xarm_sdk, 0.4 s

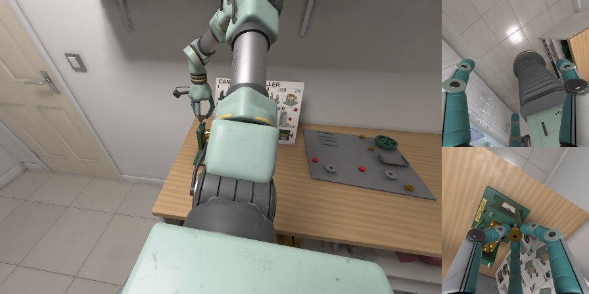R 229 -694 184, 0 0 -100, -1 -100 0, 21, tips 0 -18 146, 16 9 146, -17 9 146. L 452 11 433, 0 0 -100, 0 -100 0, 142, tips 0 82 147, 71 -41 147, -71 -41 147. Base. Head -80 42. Camera 39 -86 581, 13 -73 -67, -98 -18 0
right.set_servo_cartesian([229.1, -693.8, 184.3, -179.8, -0.2, -0.4])
right.set_gripper_position(127)
right.move_thumb(0.0, -18.1, 146.2)
right.move_index(16.3, 9.2, 146.3)
right.move_middle(-16.7, 9.3, 145.8)
left.set_servo_cartesian([452.2, 10.6, 432.6, -179.9, 0.1, 0.0])
left.set_gripper_position(850)
left.move_thumb(0.0, 82.0, 146.6)
left.move_index(71.1, -41.0, 146.5)
left.move_middle(-71.1, -41.0, 146.5)
base.move(0.0, 0.0, 0.0)
head.move(-79.9, 42.1)

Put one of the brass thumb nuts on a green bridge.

right.set_servo_cartesian([230.3, -693.6, 177.1, -179.9, -0.2, -0.4])
right.set_gripper_position(35)
right.move_thumb(0.0, -14.0, 144.7)
right.move_index(14.3, 8.1, 145.0)
right.move_middle(-12.0, 4.7, 143.1)
left.set_servo_cartesian([452.3, 10.7, 432.5, -179.9, 0.1, 0.0])
base.move(-0.1, 0.0, 0.0)
head.move(-79.8, 42.1)
